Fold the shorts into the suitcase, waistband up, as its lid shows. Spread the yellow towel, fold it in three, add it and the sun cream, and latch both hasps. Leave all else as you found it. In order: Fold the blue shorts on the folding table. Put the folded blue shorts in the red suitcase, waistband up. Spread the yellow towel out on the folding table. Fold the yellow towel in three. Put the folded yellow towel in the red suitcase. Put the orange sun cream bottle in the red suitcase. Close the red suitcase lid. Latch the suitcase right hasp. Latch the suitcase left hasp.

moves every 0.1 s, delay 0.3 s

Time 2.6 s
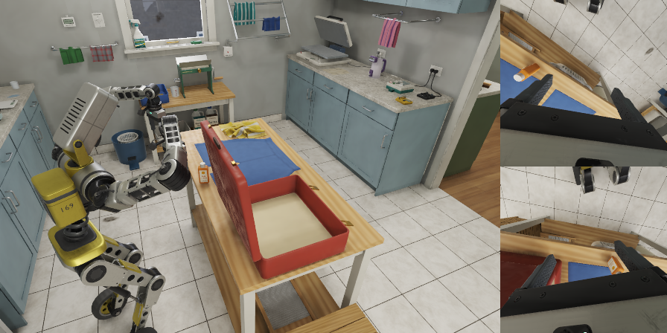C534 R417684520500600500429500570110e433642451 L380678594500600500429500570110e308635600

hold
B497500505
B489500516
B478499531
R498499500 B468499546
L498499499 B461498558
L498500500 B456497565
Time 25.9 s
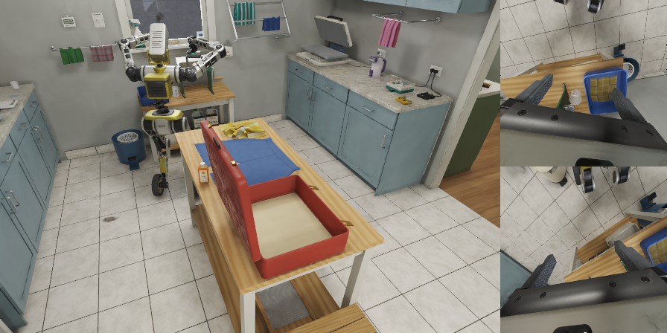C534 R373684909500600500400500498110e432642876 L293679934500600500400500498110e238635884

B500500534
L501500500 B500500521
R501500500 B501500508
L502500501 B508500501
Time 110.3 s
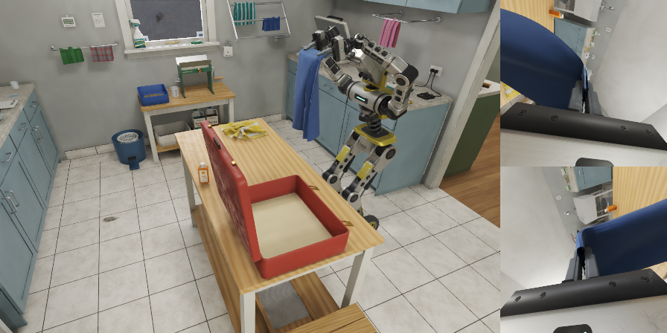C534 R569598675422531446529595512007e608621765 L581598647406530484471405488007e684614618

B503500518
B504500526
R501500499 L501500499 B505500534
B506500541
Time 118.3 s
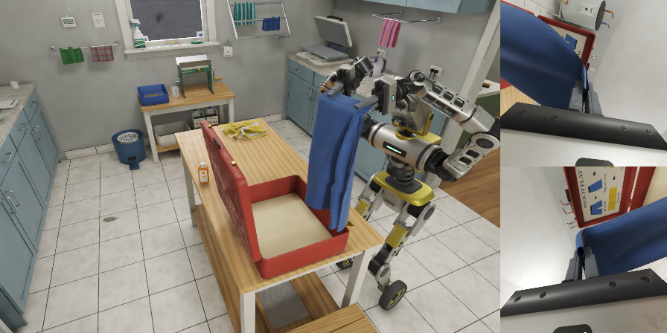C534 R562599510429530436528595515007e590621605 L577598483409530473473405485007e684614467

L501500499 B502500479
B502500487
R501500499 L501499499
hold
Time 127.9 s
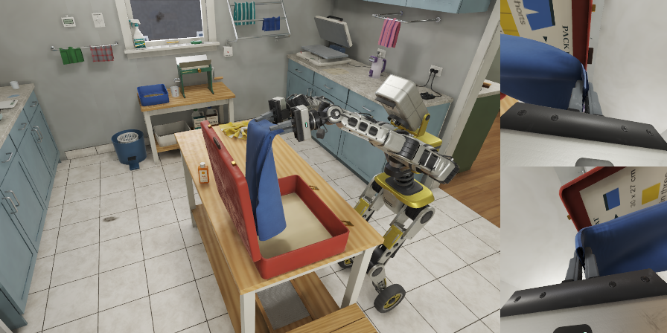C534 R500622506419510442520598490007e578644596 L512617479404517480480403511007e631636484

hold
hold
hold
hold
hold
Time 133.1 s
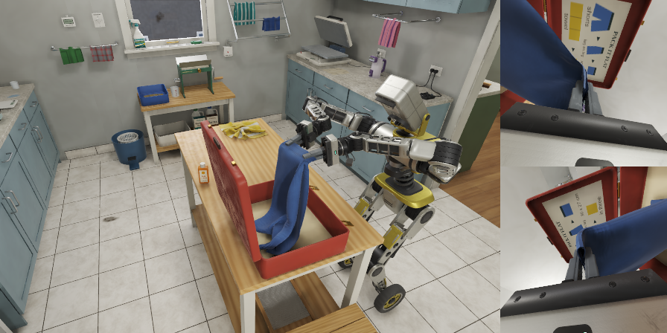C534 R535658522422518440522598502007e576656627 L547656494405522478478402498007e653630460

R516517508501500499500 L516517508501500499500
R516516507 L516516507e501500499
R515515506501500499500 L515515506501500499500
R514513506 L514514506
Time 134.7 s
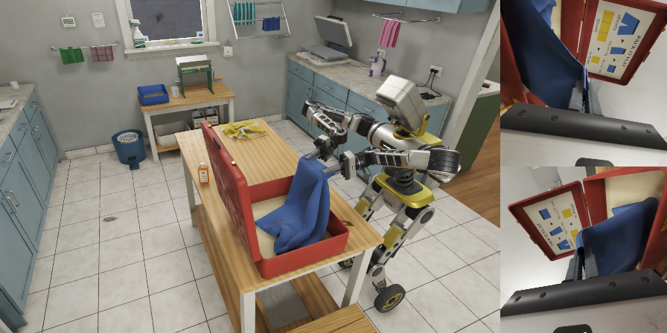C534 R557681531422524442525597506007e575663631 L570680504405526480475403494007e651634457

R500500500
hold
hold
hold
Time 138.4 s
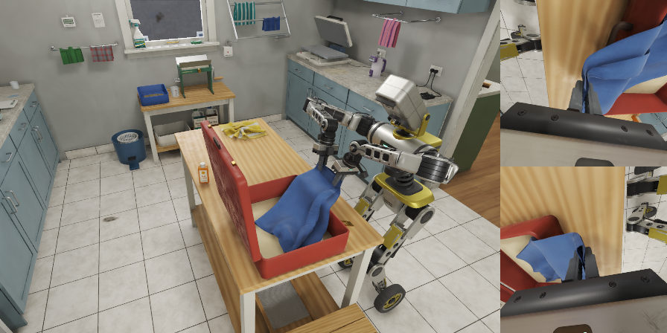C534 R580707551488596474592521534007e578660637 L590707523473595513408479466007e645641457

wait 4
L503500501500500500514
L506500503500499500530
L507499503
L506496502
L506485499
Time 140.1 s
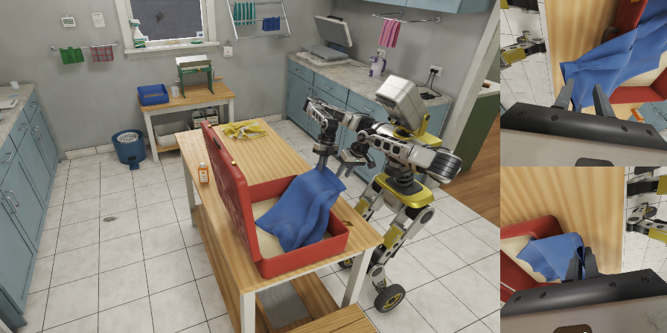C534 R580707551488596474592521534007e578661637 L594692519474596512405477477035e651637455

L474505481493517500494
L469506480492517501500e487508505
L465506478492517501494e486507508
L463507478493517501500e484510509
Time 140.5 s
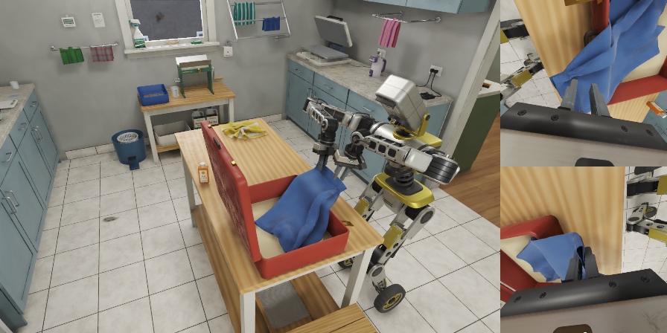C534 R580707551488596474592521534007e578661637 L587693513477597509403477501018e649640455

L463508479493517501496e482512510
L464509480492517501500e482511512
L466509482492517501494e482511514
L471510485493517500500e484510514
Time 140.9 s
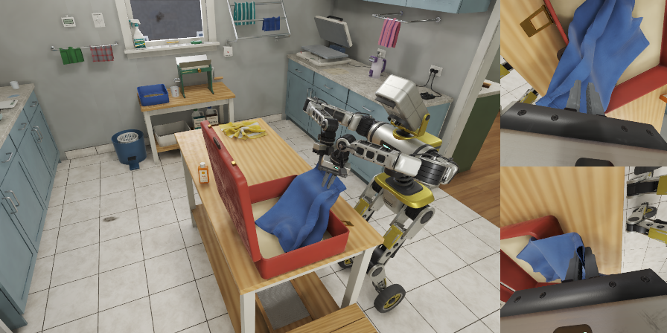C534 R580707551488596474592521534007e578660637 L569697502478597503408478532006e640645459

L475510488493517501500
L478512491492517501500
L480515493492517501500
L481518493493517501500
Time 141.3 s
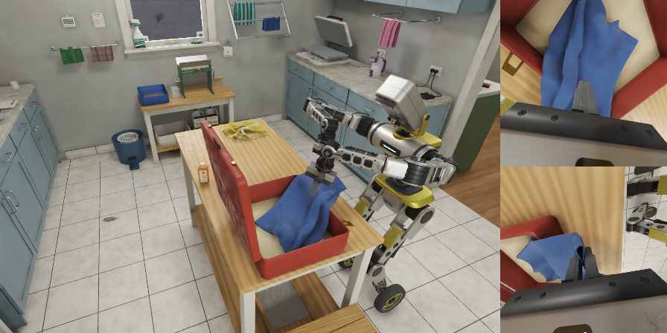C534 R580707551488596474592521534007e578661637 L556701495478597498420483557000e633650465

L483521494493517501500
L484524495493517501500
L485525496493517501500
L486527497493517501500
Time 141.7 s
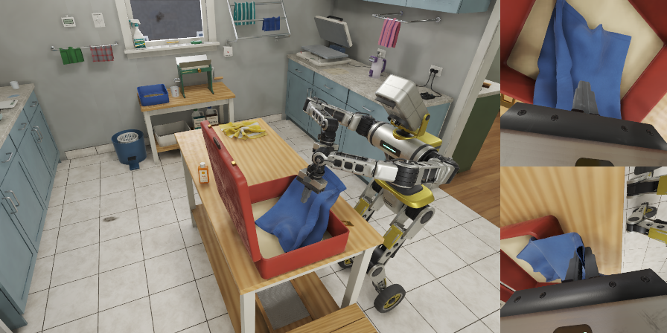C534 R580707551488596474592521534007e578660637 L549708492476597494435489575000e629654468

L489526499493516500500
L494516499495510500500
L498505500
L500500500
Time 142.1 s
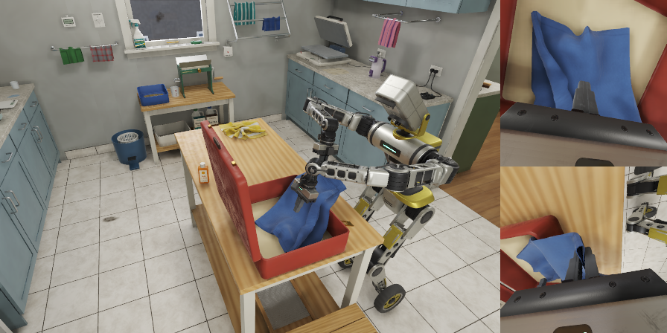C534 R580707551488596474592521534007e578661637 L542721491474596490460499591000e624663473

hold
L500502500
L500512500e500503500
L501522499e499508499
L501526498e500510498
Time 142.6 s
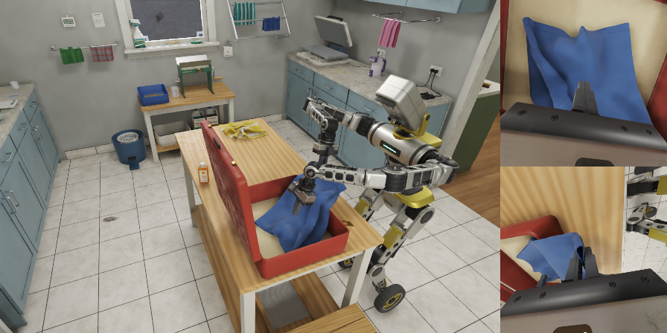C534 R580707551488596474592521534007e578661637 L541722491473596489462500593000e624664473

L502524495
L503517492
L505510489
L507504484
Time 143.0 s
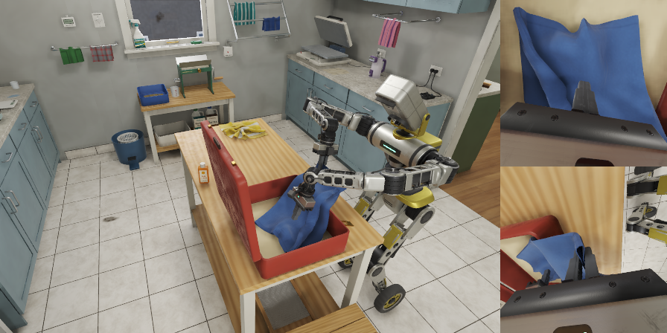C534 R580707551488596474592521534007e578660637 L541731490473596489462500593000e624668472

L508501480
L508500479
L509499478
L510498477499500499500
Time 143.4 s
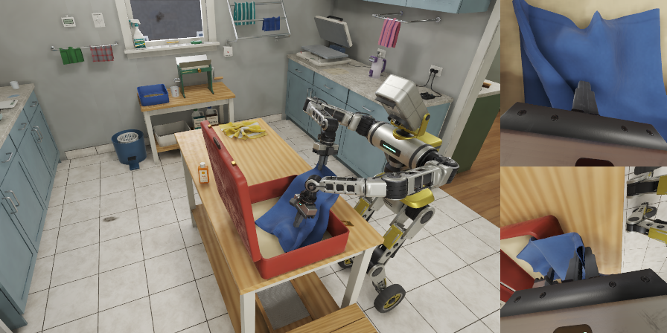C534 R580707551488596474592521534007e578660637 L544735484473596489462500593000e627669467

L509498477497500498500
L508498478495500498500e505494494
L508498478493500498500e504492496
L508496479493500498500
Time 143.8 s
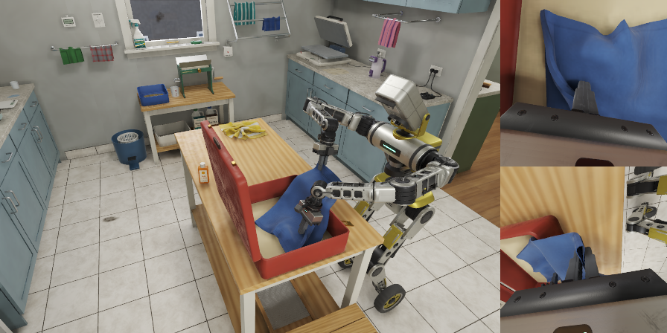C534 R580707551488596474592521534007e578660637 L548735474474596488462502593000e631669461

L507494481494500497500
L505491482495500497500
L503487485496500498500
L501479491497500499500
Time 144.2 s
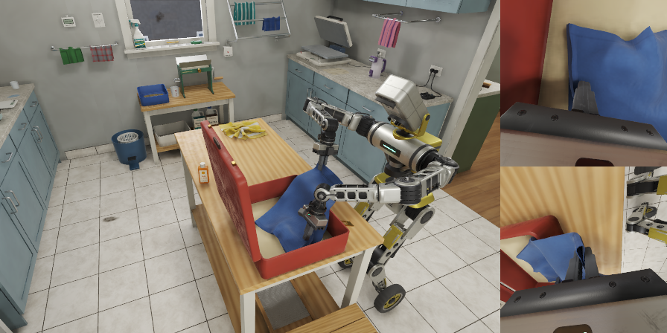C534 R580707551488596474592521534007e578661637 L551734465477595479463512592000e633666459

L497471498
L491470504502500501500
L487473507503500501500
L491484505502500501500
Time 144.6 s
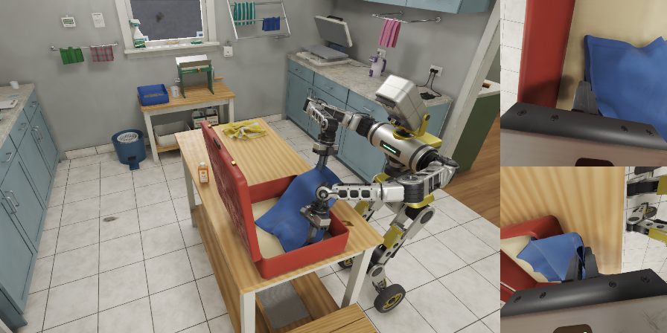C534 R580707551488596474592521534007e578661637 L552726459479594474463517591000e633662459

hold
L500500500
hold
hold
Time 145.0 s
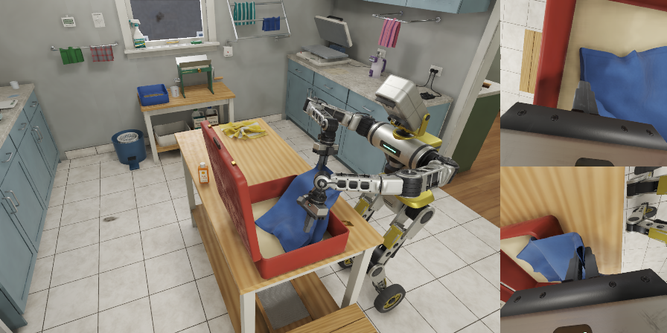C534 R580707551488596474592521534007e578661637 L548717461478595476463514592000e632660462

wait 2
L502490509502499498500e499492505
L504480518504499497500
L504477524504500497500
L505482526504500497500
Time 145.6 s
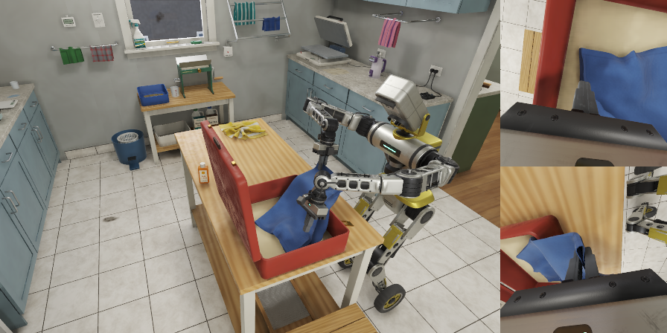C534 R580707551488596474592521534007e578661637 L548717461478595477463514592000e632660462

L506487530505499496500
L508491534506499496500
L508494539506500496500
L509495544507500496500e495494512
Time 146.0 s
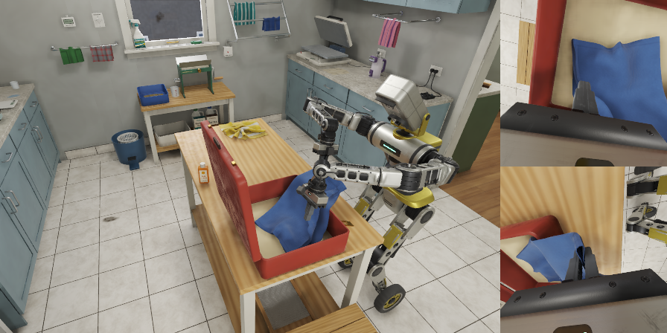C534 R580707551488596474592521534007e578660637 L551708472483597483462509592000e630655466

L510496546506500496500
L510497544505500496500
L509501540505500495500
L508506534504500494500
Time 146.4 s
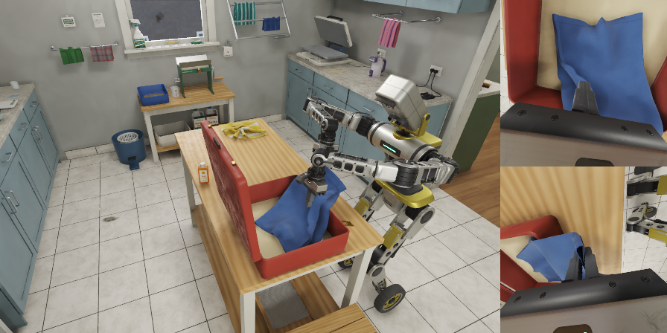C534 R580707551488596474592521534007e578661637 L554705490489599492462503593000e628653471

L508513529503500495500
L507518523502500496500
L504521512501500497500e496507505
L502521501
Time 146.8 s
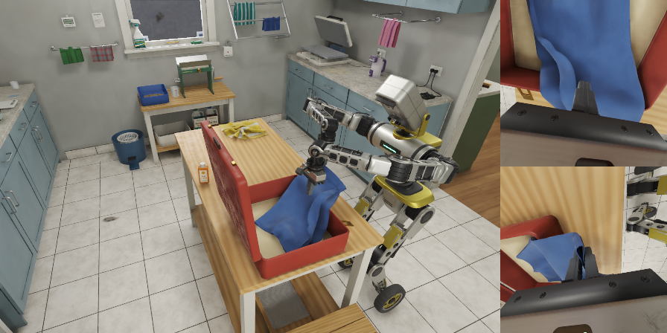C534 R580707551488596474592521534007e578660637 L558706507497600499463500593000e625655477

L503515494
L505509490
L505503487
L506501484
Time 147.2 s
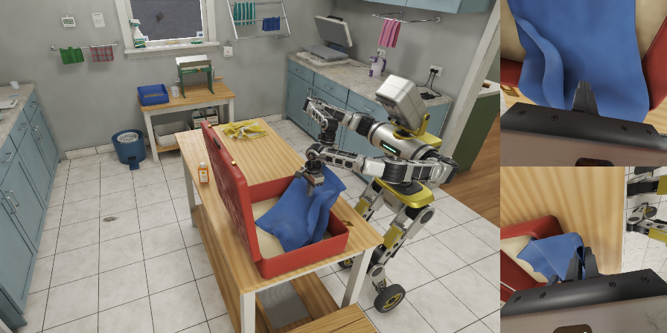C534 R580707551488596474592521534007e578660637 L560714512500600500463500593000e623658477

L507500482
L507500482
L507500483
L507500484e509498487
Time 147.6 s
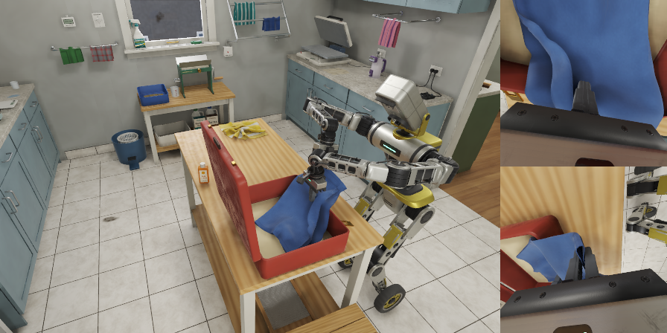C534 R580707551488596474592521534007e578660637 L562717506500600500462500593000e626659472

L506500483e510496488
L506500483
L506500483
L506500483
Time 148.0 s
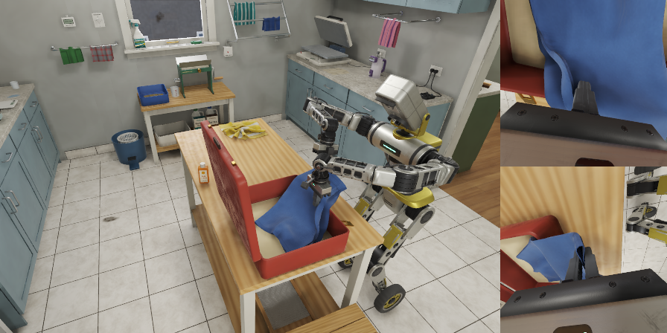C534 R580707551488596474592521534007e578661637 L566717498499600500463500593000e631658464

L507500484
L506500485
L505500486
L506500486
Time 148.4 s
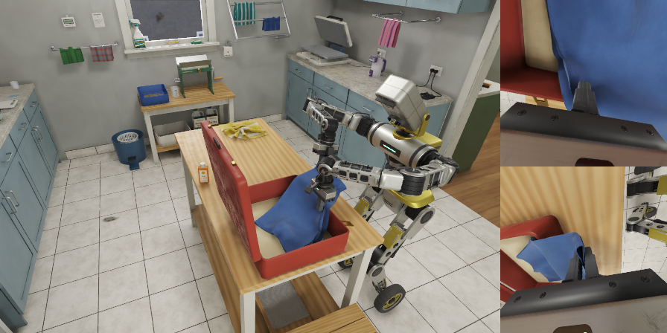C534 R580707551488596474592521534007e578661637 L568717491500600500462500593000e633658460

L506497487
L505493487
L504488490e506492496
L503485494
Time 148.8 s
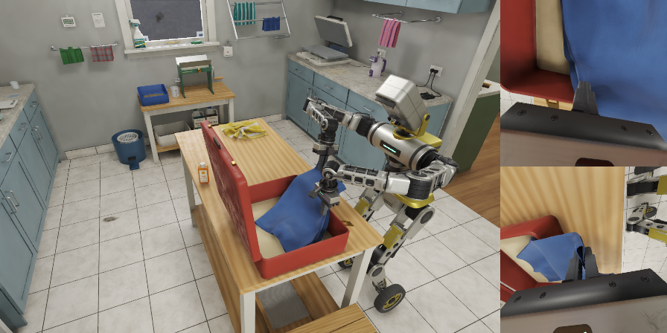C534 R580707551488596474592521534007e578661637 L571717484500600500462500593000e637658456

L504482498
L505480500
L507475501
L508475502
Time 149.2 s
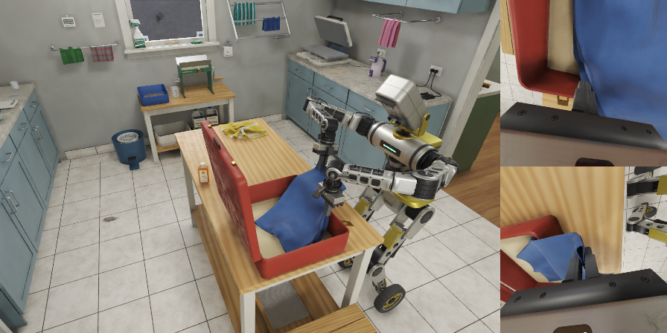C534 R580707551488596474592521534007e578660637 L573711480500600500462500593000e640655454

L505484502
L502495501
hold
hold
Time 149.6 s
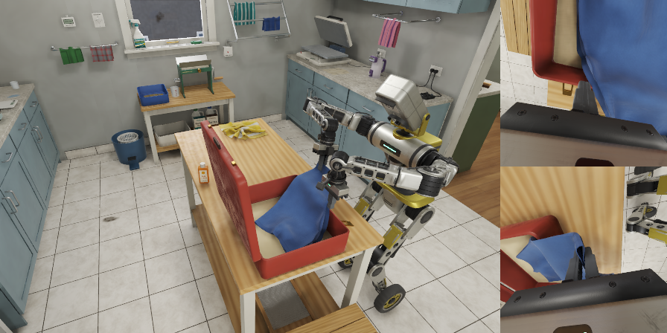C534 R580707551488596474592521534007e578660637 L575701480499600500463500593000e642651453

L507500503502494503511e509498493
L514500506505488505521e519496486
L518500508506484507500
L519500509507482508511
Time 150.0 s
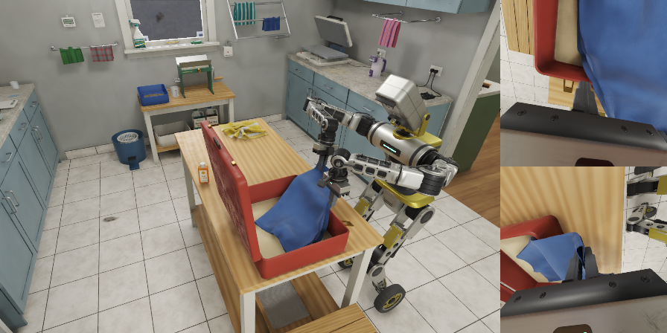C534 R579707551488596474592521534007e578660637 L577701481498600501459498591006e644651452

L521500511508480509500
L522500511508478510511
L521500511508477511500
L519500512509476511511e530500487
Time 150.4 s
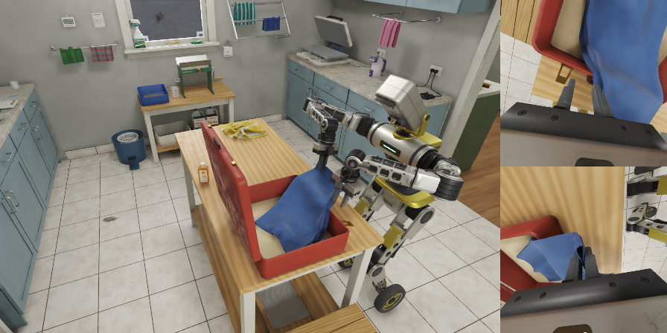C534 R580707551488596474592521534007e578661637 L585701485484598509437483576032e656651444

L517500512510475511500
L514500511510475511510
L512502512509475511500
L510505513509475511511
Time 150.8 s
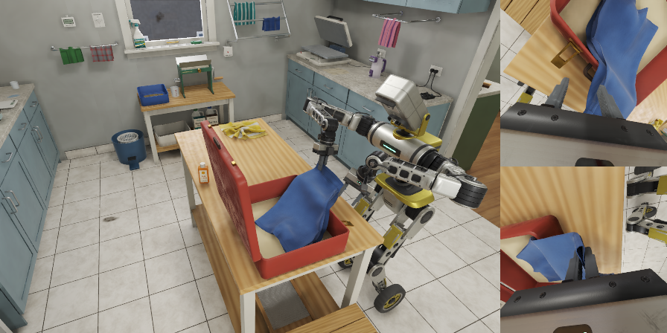C534 R580707551488596474592521534007e578660637 L594701490463592512420462546054e669651437

L507509514509476510500
L505511515509477509500
L502511515508479509500e483497506
L501510514507480509500
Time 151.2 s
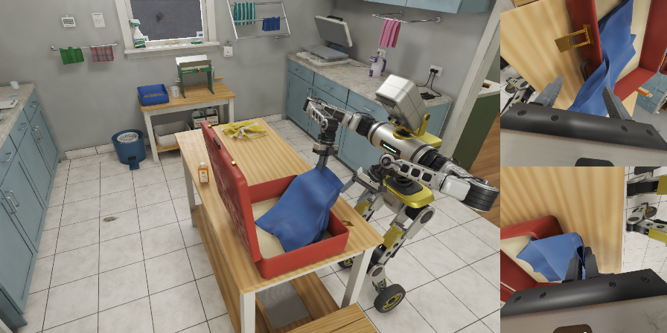C534 R580707551488596474592521534007e578660637 L598703496445583507417444508075e674652436

L500509512506483508500
L498508510505486506500
L498505506504492503500
hold
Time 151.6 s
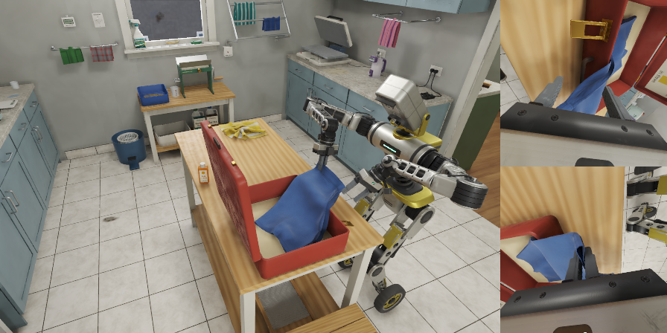C534 R580707551488596474592521534007e578660637 L599707502433574497428434479075e664652439

hold
hold
hold
hold
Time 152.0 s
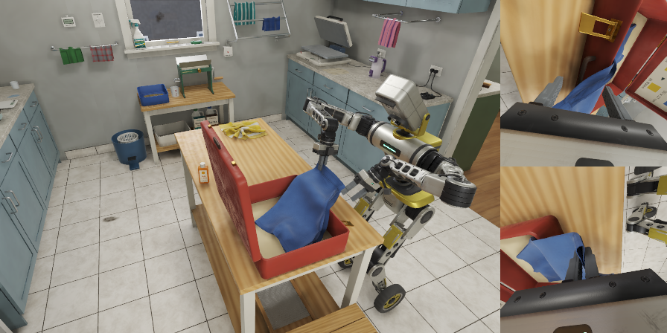C534 R580707551488596474592521534007e578660637 L598709503432573495431433472075e661653440

L499506507500500500525
L496511515500500500533
L493510521
L491507525
L490504529
L489502530e469495529
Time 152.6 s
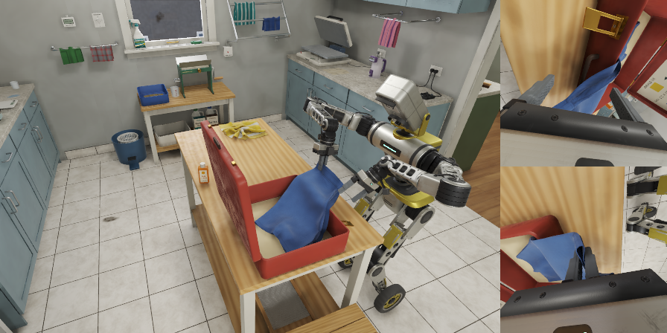C534 R580707551488596474592521534007e578660637 L597712508432573495431433472108e652654444

L490500527
L492499522500500501477
L495499513
L498498505500500500460
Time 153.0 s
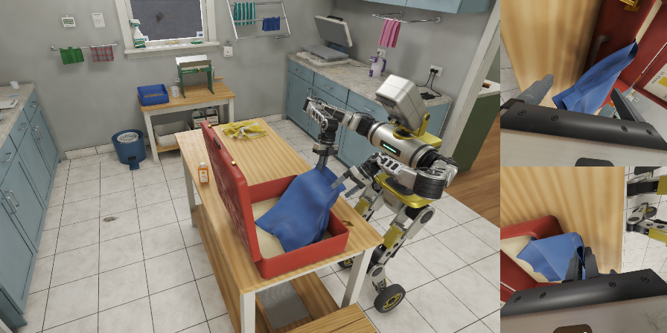C534 R580707551488596474592521534007e578660637 L592713520432573495431433472108e639652456

L499497501
L500497500500500500479
L500497500
L500496500500500500480
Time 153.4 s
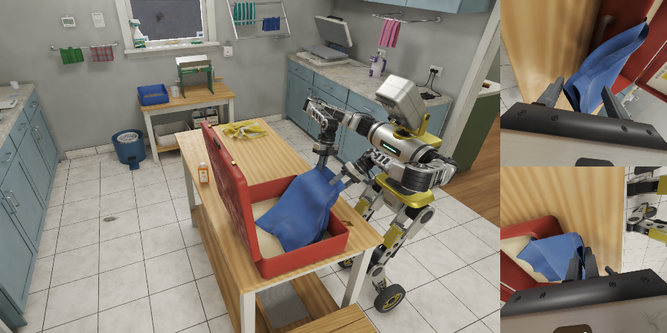C534 R580707551488596474592521534007e578660637 L591713525431573494431433472060e636652459

L500497500
L500498500
hold
L500499500500500500491
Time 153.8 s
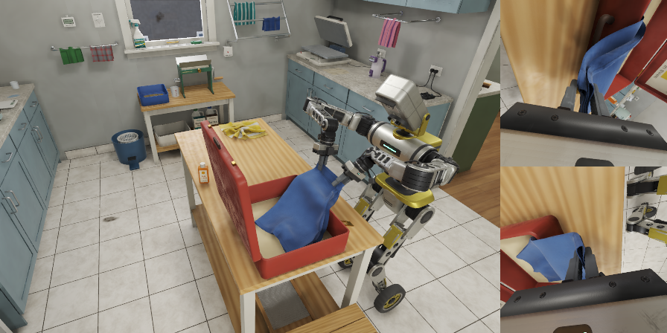C534 R580707551488596474592521534007e578660637 L591711525431573494431433472018e637651459

L500499500500500500491
L500499500500500500495
L500499500500500500495
hold
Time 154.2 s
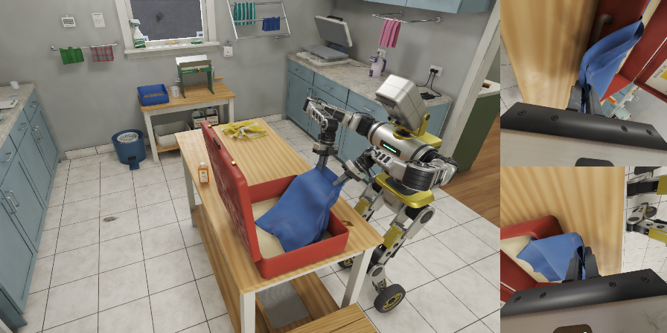C534 R580707551488596474592521534007e578660637 L591711525432573494431433471009e637651459

hold
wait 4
R498498499500498499500 L498492498501500496500
R495496497500496498500 L495483496503500493500
R492491495500496498500 L492481495504499491500
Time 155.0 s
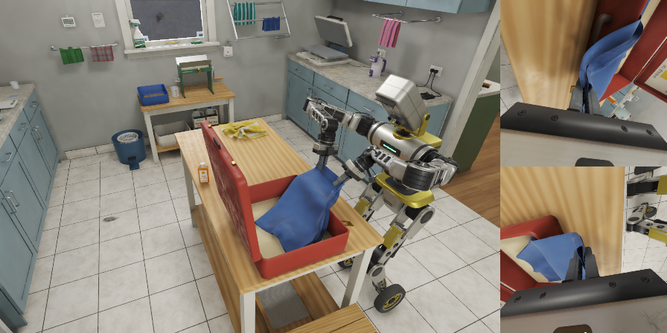C534 R580707551488596474592521534007e578660637 L591710525432573494431433471006e637651459

R491487495 L492484495504499490500
R489485494500499499500 L491485495504499490500
R488484493501499498500 L490484494505498490500
R487485492501498498500 L488484493505498490500
